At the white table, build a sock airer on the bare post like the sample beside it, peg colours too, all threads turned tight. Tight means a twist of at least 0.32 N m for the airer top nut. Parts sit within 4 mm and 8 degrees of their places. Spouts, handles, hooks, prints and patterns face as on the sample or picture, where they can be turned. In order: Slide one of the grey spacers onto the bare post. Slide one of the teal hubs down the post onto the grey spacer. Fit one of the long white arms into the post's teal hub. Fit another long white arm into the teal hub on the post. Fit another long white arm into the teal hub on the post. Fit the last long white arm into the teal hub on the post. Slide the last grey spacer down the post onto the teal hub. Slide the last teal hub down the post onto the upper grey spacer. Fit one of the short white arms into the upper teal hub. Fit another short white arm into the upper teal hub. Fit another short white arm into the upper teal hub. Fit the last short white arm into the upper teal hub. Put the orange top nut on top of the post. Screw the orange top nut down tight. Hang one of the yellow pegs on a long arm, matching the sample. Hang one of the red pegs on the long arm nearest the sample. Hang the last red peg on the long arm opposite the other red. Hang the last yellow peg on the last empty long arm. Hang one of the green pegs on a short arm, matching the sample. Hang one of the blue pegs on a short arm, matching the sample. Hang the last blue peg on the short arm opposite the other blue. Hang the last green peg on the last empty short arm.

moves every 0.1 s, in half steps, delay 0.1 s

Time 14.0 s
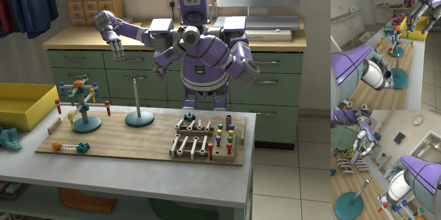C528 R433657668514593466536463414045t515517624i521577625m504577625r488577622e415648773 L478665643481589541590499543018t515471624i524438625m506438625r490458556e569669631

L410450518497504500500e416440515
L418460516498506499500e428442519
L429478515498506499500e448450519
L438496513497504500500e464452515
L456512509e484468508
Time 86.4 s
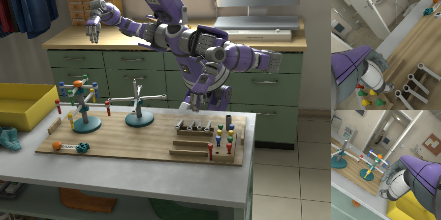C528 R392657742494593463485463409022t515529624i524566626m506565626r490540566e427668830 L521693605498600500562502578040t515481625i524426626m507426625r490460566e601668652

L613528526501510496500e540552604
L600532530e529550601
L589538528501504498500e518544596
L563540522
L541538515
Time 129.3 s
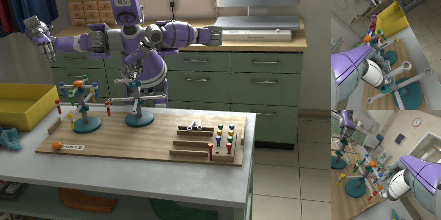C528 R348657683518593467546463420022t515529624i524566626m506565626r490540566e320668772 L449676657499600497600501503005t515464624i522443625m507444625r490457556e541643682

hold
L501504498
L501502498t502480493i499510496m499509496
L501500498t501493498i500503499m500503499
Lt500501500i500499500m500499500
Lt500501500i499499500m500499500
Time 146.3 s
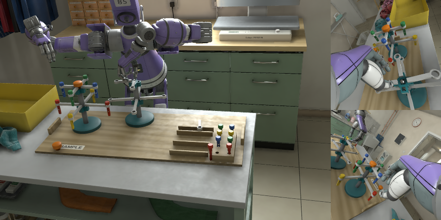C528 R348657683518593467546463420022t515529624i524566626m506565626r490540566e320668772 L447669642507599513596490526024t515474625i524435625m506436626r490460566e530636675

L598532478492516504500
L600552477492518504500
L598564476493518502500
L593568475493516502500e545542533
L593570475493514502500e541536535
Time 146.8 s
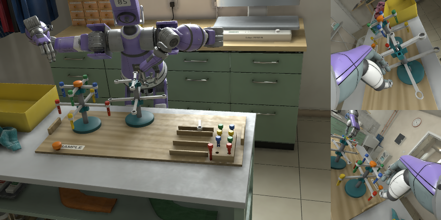C528 R348657683518593467546463420022t515529624i524566626m506565626r490540566e320669772 L471677636505600506599495513021t515471624i524435625m506436626r490460566e544646683

L593568475493512502500e535530531
L596568474493512502500
L596568474493512502500
L593568475496510502500
L593570475496510502500
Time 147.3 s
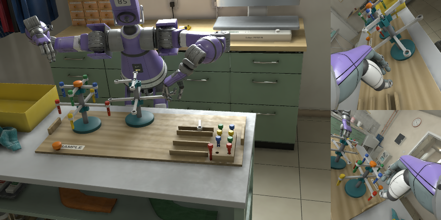C528 R348657683518593467546463420022t515529624i524566626m506565626r490540566e320668772 L495695630502600500600498501021t515471624i524435625m506436626r490460566e552655691

L588568476496510502500
L582566476494508501500
L563556482496506499500e496514495
L540542490497504500500e496508492
L519524494
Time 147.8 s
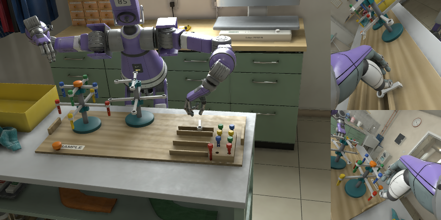C528 R348657682518593467546463420022t515529624i524566626m506565626r490540566e320668772 L517712624500600497600500494021t515471624i524435625m506436626r490460566e553662692

hold
hold
hold
L500508500498504499500
L497518500498508499500
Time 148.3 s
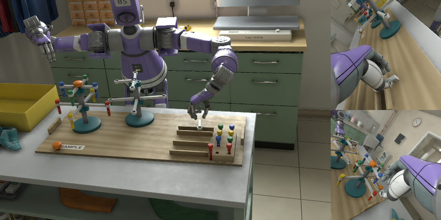C528 R348657683518593467546463420022t515529624i524566626m506565626r490540566e320668772 L519715623499600496600500493021t515471624i524435625m506436626r490460566e553662692

L497524500
L499522502
L500516500
L500510500t500498500i500503500m500503500
Lt500496500i500505500m500506500
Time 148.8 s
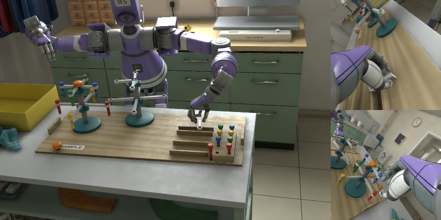C528 R348657683518593467546463420022t515529624i524566626m506565626r490540566e320668772 L519720624500600495599500489021t515471624i524436625m506436626r490460566e552664691

L500502500i500505500
Lt500496500i500506500m500506500
Lt500496500i500506500m500506500
Lt500496500i500506500m500506500
Lt500499500i500502499m500502499
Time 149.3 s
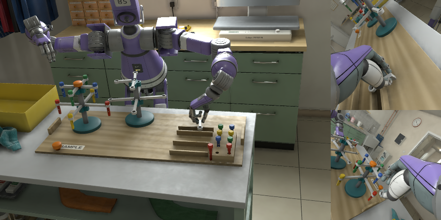C528 R348657683518593467546463420022t515529624i524566626m506565626r490540566e320668772 L519721624500600495599500489009t515467625i524443626m507444626r490460566e552664691

Lt500492497i499504498m499504497r500500499
Lt501483494i498506497m499506496r500500497
Lt502479492i498509496m499509495
Lr500500497
L500496500r500500497
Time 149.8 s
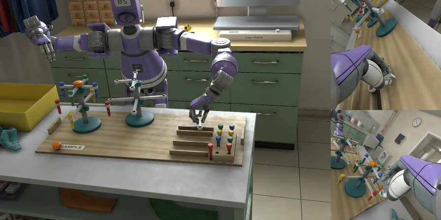C528 R348657683518593467546463420022t515529624i524566626m506565626r490540566e320668772 L519721624500600495599500489006t515465624i524444625m506445625r490460563e552664691

L497480500i498509497
L496460502500498500500r500500497
L485448506501488498500
L474444511501478498500i498510496m499510495r500499497
L462442514501470498500
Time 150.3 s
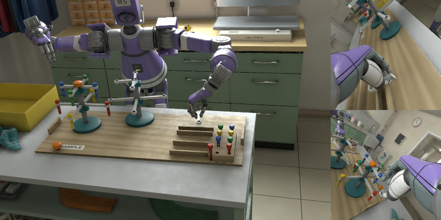C528 R348657682518593467546463420022t515529624i524566626m506565626r490540566e320668772 L517712624501600496600499495006t515465624i524444625m506444625r490459559e553662692

L455442517500464500500
L451444519501460498500r500499498e521474533
L452446521501460498500
L450446520503460500500
L450448520503460500500
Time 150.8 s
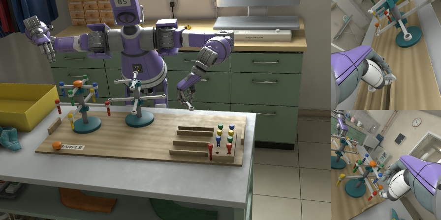C528 R348657683518593467546463420022t515529624i524566626m506565626r490540566e320669772 L505698629504600497596497528006t515465624i524445625m505445625r490458556e558656700

L451448519503460500500
L448448519502460501500
L446446519502458501500
L447446521503458500500
L446444522503458500500
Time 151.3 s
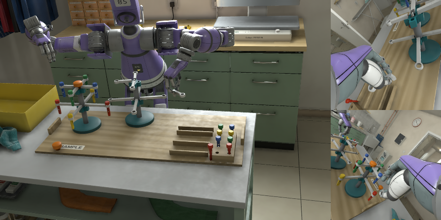C528 R348657683518593467546463420022t515529624i524566626m506565626r490540566e320669772 L492684634505600500580496560006t515465624i524445625m505445625r490458556e558652701

L444444521503460500500
L444446521503460500500e471454471
L443448523503460500500
L442452524503460500500
L438454523503460500500
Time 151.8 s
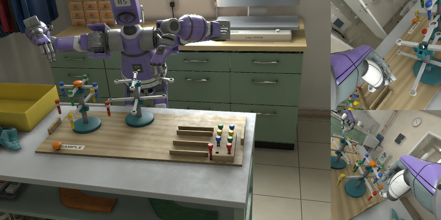C528 R348657682518593467546463420022t515529624i524566626m506565626r490540566e320669772 L477670640505600503553494585006t515465624i524445625m505445625r490458556e552642695

L435462524503458500500
L433472527504460501500
L433490527504462501500
L437506525503464500500e435456469
L452518517502470501500
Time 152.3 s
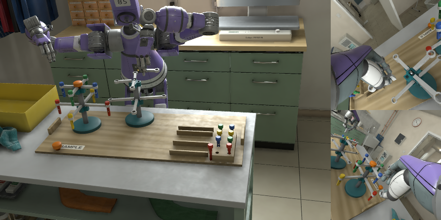C528 R348657683518593467546463420022t515529624i524566626m506565626r490540566e320669772 L460663646503600508520492598006t515465624i524445625m505445625r490458556e538630684

L472524511502478501500
L489518504502488501500
L497508500500496500500
L500502500
hold
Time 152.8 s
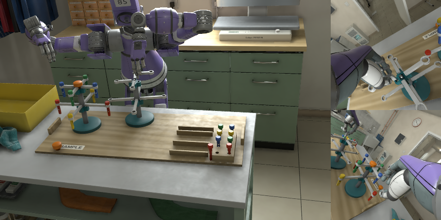C528 R348657682518593467546463420022t515529624i524566626m506565626r490540566e320669772 L455667648502600509506491599006t515465624i524445625m505445625r490458556e530626681

hold
hold
L502500504492498501500t503476490i496513494m500512494r500499500
L502502507483498502500t503475490i496514494
L501504508480500503500
L502506507480500503500e510512500
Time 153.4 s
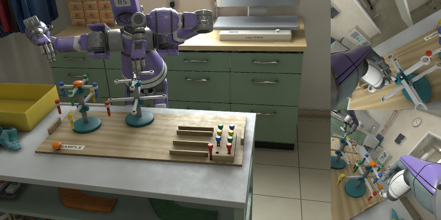C528 R348657682518593467546463420022t515529624i524566626m506565626r490540566e320669772 L455667649501600503506497600006t515465624i523445625m506445625r490457556e531626681

L502508504
L502510501e503516492
L500512500
L500514500
L500518500500496500500
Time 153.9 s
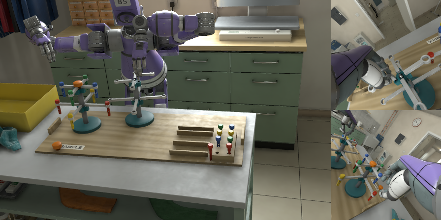C528 R348657682518593467546463420022t515529624i524566626m506565626r490540566e320668772 L455669649500600494506506600006t515465624i523445625m506445625r490457556e533629680

L500522500502494501500
L500524500502492501500
L500528500502494501500
L500528500503494500500
L500524500
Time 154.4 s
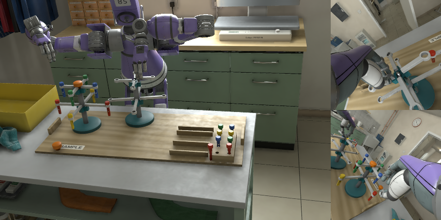C528 R348657683518593467546463420022t515529624i524566626m506565626r490540566e320668772 L456674649499600494501506600005t514465624i523445625m506445625r490457556e532631679

hold
hold
hold
R501512478502496501500t500494500i499505500m500506500 L500504500
R502526454505494504500t500489500i499510500m500511500 L500500500500500500500t503480493i499510497m499509496
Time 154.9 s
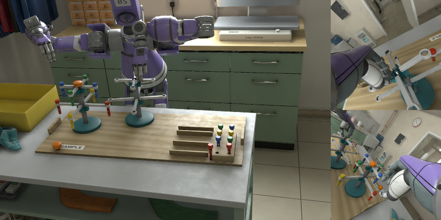C528 R348657683518593467546463420022t515529624i524566626m506565626r490540566e320668772 L456676649499600495499505600005t514465624i523445625m506445625r490457556e532631678

R503540430508490503500t500485500i500514500m500515500 L500500500t501493498i500503499m500503499
R503548412509488504500 L500498500t500501500i500499500m500499500
R504554404508486506500 Lt500501500
R506556402508486509500 Lt500502500i499499500m500498500
R508558402508486509500 L500496500t500502500i499498500
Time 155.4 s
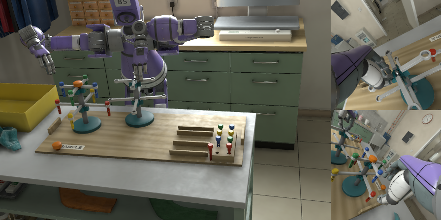C528 R349667665518595475555470422052t515514624i524580626m506581626r490540566e316661759 L455676649499600495499505600009t515467624i523443626m506443626r490457556e532631678

R510558400508486509500 L500490500t500505500i500493500m500493500r500501502
R513556402507486508500 L503478500500504500500r500501505
R517558403507484508500e512478397 L508464499497506500500t500502500i501495500r500503507e504496508
R520558406508484509500e522480394 L526452495494512501500r500502507e535492531
R522558404508486509500 L549450494492516501500r500501505
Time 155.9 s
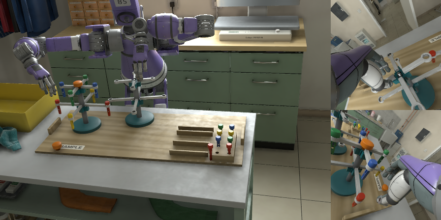C528 R352682640514598486567480428053t515513624i524580626m506581626r490540566e317655733 L456671649499600494501506600021t514472624i523436625m506436626r490458560e533630679

R522560407507486510500 L576450494490520500500r500500503
R522562407507484510500 L594452495489522502500r500500502
R522566407507484510500 L604458500488526503500
R522566410507484510500 L602468511488528503500
R520568416506486509500e586520392 L594476525485532504500
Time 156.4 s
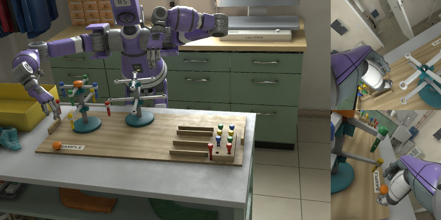C528 R357699616507600495578491438053t515513624i524580626m506581626r490540566e328655704 L475659648496599486519515597021t515471624i523436625m506436626r490460566e552637697

R518566426504488511500 L585482533485534504500
R513556445503490510500 L579492538484534505500
R509542467501494506500 L571500543485534506500
R502526484 L567506545487534508500
L562508541487532508500
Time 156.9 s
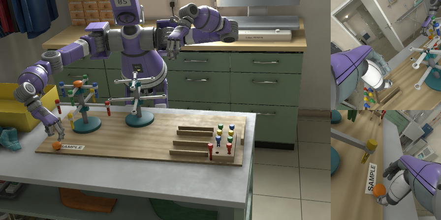C528 R362714600500600500584500446053t515513624i524580626m506581626r490540566e350661682 L497655656486596475546529584021t515471624i523436625m506436626r490460566e567655726

R498500499500500500500 L552510531491524506500
L540510523494516505500
L523506512496510502500
hold
hold
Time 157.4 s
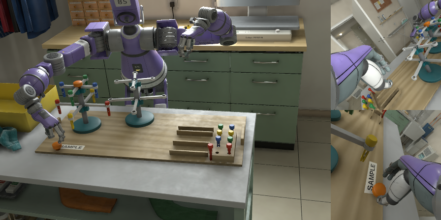C528 R362715599500600500584500446053t515513624i524580626m506581626r490540566e352662681 L508657664476592471559538571021t515471624i523436625m506436626r490460566e568665745

hold
R498514499
R497530500
R497538500
R498534499t500504500i500497500m500497500
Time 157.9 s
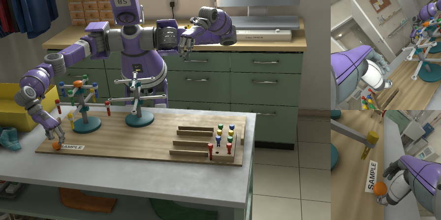C528 R361718599500600500584500446053t515513624i524580626m506581626r490540566e352664681 L508657664476593471559538571021t515471624i523436625m506436626r490460566e568665744

R501522498t500506500i500495500m500495500
Ri500495500m500495500
R500502500t500504500i500494500m500495500
Rt500504500i500494500m500495500
Ri500494500m500495500
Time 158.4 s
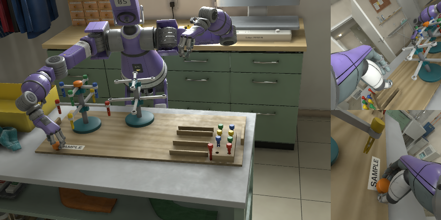C528 R361723599500600500584500446042t515518624i524575626m506576626r490540566e354666680 L508657664476593471559538571021t515471624i523436625m506436626r490460566e568665744

Rt500504500i500494500m500494500
Rt500499500i500498500m500494500
Rt500501500i499498500m500499500
Rt501508499i499496499m500498499r500500499
Rt501514498i499494498m500497498r500500497
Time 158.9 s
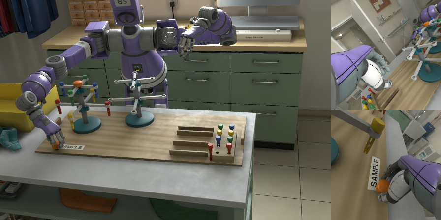C528 R361723599500600500584500446036t515519625i524569626m506570626r490540566e354666680 L508657664476593471559538571021t515471624i523436625m506436626r490460566e568665744

Rt501512498
Rt501512498i499493498m500495498r500500497
R500496500r500500497
R507480500t501512498i499492499m500494499
R516458499500502500500r500500497
R536436499500504500500t501513498r500500497
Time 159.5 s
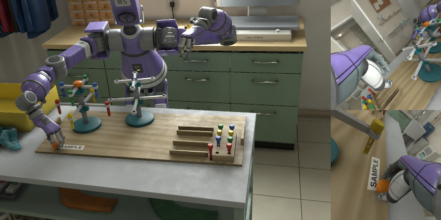C528 R362721599500600500584500446034t515520624i524569625m506570625r490540561e353666680 L508657664476593471559538571021t515471624i523436625m506436626r490460566e568665744

R556422499e479450514
R570418503500502500500t501514497m500494498r500501497e486442512
R580418507500502500500e492446507
R582420514i499492498
R587422520t501515497r500501499
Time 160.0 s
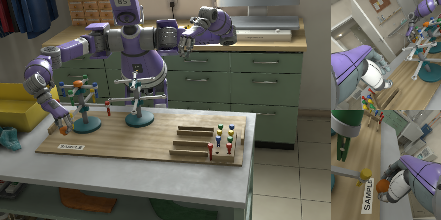C528 R376703599500600500583500444034t515521624i524569626m506570626r490541557e348653683 L508657664476593471559538571021t515471624i523436625m506436626r490460566e568665744

R587426530500502500500t502516497i499491498m499493498
R590430537r500502499
R587436544501502498500e497452518
R586438552501504498500e498448519
R584442558e501448518
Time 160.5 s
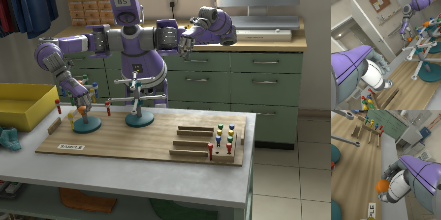C528 R399684608499600500582500443033t515521624i524569626m506569626r490543556e348642686 L508657664476593471559538571021t515471624i523436625m506436626r490460566e568665744

R583446562500504500500
R581452565
R584454568501504498500
R585458570501504498500
R582462574501506498500
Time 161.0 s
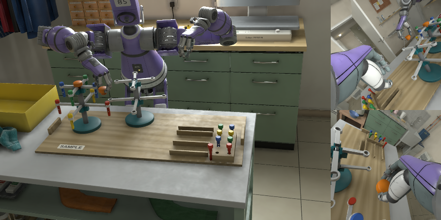C528 R420670624499600500580500440033t515521624i524569626m506569626r490544555e349629690 L508657664476593471559538571021t515471624i523436625m506436626r490460566e568665744

R584468578501506498500e522466504
R586476576500506500500e525480493
R580488570500508500500e528494483
R570500560501508498500e532496481 L500502500
R549514539501506498500e522498487
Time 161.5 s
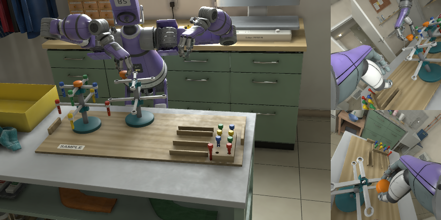C528 R442663644499600499576500435033t515521624i524569626m506569626r490544555e355622690 L508657664476593471559538571021t515471624i523436625m506436626r490460566e568665744

R529522524
R513518512
hold
hold
R500500500
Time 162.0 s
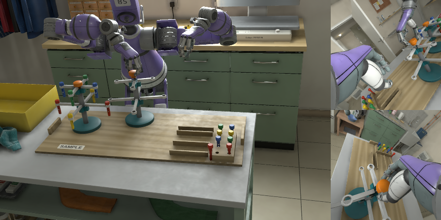C528 R449666650500600500575500433033t515521624i524569626m506569626r490544555e359622688 L508657664476593471559538571021t515471624i523436625m506436626r490460566e568665744

R500500500500502500500
hold
Rt500516497
R500502500
R503506500499500502500
R504514498
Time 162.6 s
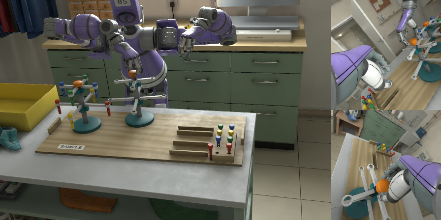C528 R449667650500600500574500433033t514521624i524568626m506569626r490544555e359621688 L508657664476593471559538571021t515471624i523436625m506436626r490460566e568665744

R504522498497500500500
R500526500
R500518500
Rt503515497
R498516499
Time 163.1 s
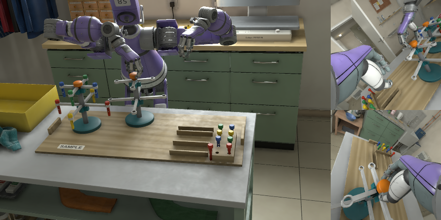C528 R450670650500600498574499433033t513521624i524568626m506570626r490544555e359622687 L508657664476593471559538571021t515471624i523436625m506436626r490460566e568665744

hold
hold
R497514500504500501500
R494514501506506499500
R494516501503538500500e510492500
R496516502502574501500e529484494
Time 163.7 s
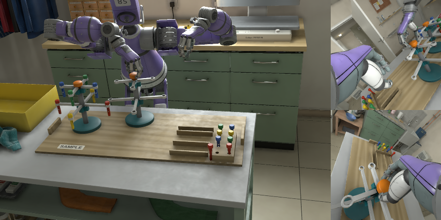C528 R449670649501600499573499432033t513521624i524568626m506569625r490544555e359623687 L508657664476593471559538571021t515471624i523436625m506436626r490460566e568665744

R497506500500594500500e549484484
R497506500500598500500e564486478
R497504500500600500500e577492473
R499504502502600501500
R499504502502598501500
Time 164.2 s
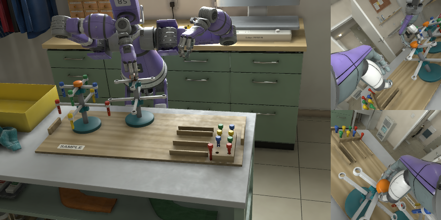C528 R449671650501600500505500400033t514521624i524569626m506569626r490544555e371619684 L508657664476593471559538571021t515471624i523436625m506436626r490460566e568665744

R499504502500598503500
R499506502500600503500e594482500
R499504502502592501500
R500504503502560501500
hold
